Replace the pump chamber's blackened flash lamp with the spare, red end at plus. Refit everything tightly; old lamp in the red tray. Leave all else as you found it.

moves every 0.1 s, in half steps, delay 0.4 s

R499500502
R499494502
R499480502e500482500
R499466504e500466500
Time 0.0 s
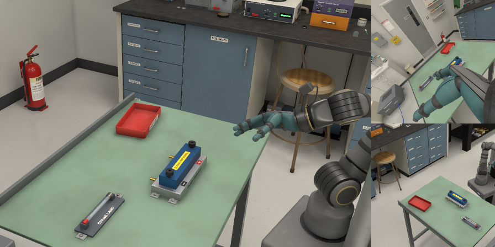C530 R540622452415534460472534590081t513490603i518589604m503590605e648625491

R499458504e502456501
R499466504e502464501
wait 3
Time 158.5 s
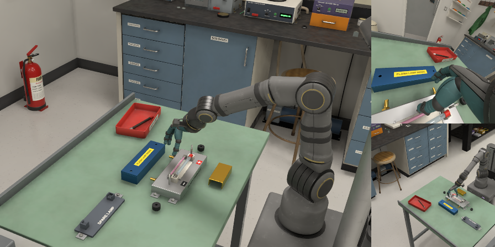C530 R497688534470593481460506592063t513501604i518577605m504577605e589611489

R635504472473450525500
R624506475474454521500
R605514479477460518500
R580528486484470512500
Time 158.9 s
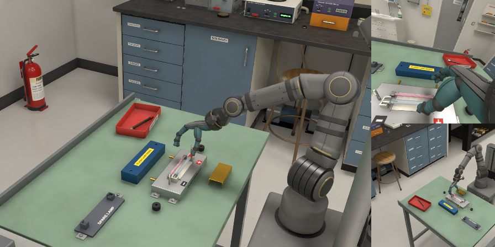C530 R511688533465583458427503568063t513501604i518577605m504577605e617620511

R556538491489480507500
R531542495
R513534498
R504522499
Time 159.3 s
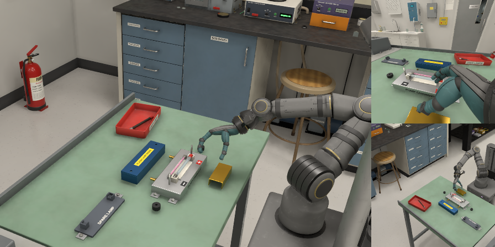C530 R531688528468571438412501547063t513501604i518577605m504577605e642642518

hold
hold
R499500502
hold
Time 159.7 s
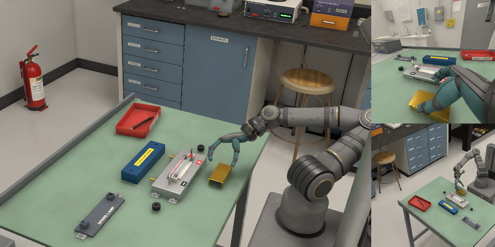C530 R538694526471567432408499539063t513501604i518577605m504577605e647651517

hold
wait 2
R496500501
hold
hold
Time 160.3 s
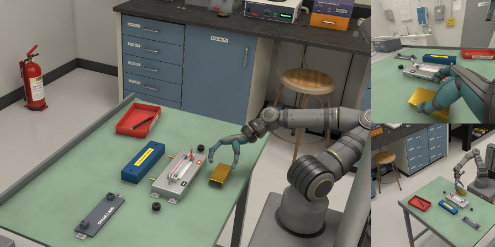C530 R539695526471567432408500539063t513501604i518577605m504577605e647651518

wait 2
R500516500
R500534500
R500546500
R499550502t500504500i500496500m500497500
R500544500t500506500i500494500m500495500
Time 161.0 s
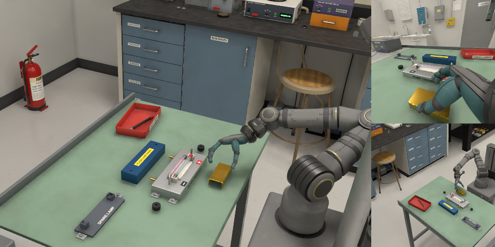C530 R538695526471567432408500539063t513501604i518577605m504577605e647651518

R498536499i500494500m500495500
R498522499t500505500i500494500m500495500
Rt500505500i500495500m500495500
Rt500505500i500495500m500495500
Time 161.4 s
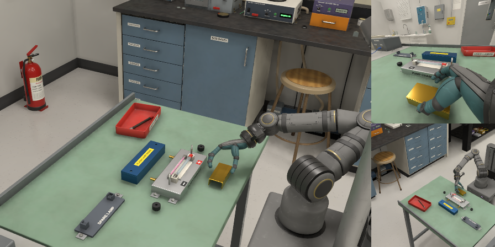C530 R539701526471567432408500539062t513502604i518576605m504577605e646653519

Rt500505500i500495500m500495500
Rt500499500i500499500m500495500
Rt500499500m500498500
Rt500507500i500496500
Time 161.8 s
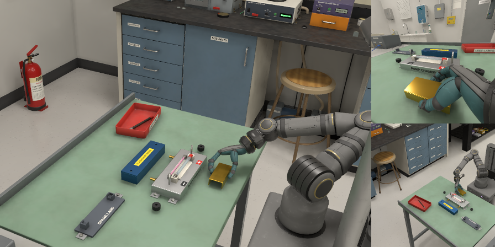C530 R539706526471567432408500539049t513508604i518569605m504570605e646654521

Rt501517498i500491499m500497499
Rt501522496i500488498m500495498
Rt501520497
Rt501520497i499486498m500492499
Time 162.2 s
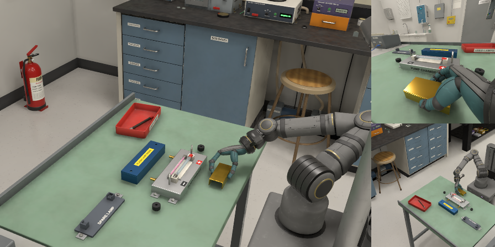C530 R539706526471567432408500539046t513508604i518567605m504566605e646654521

Rm500492499
R497490501
R497472501
R496448501
R494424500
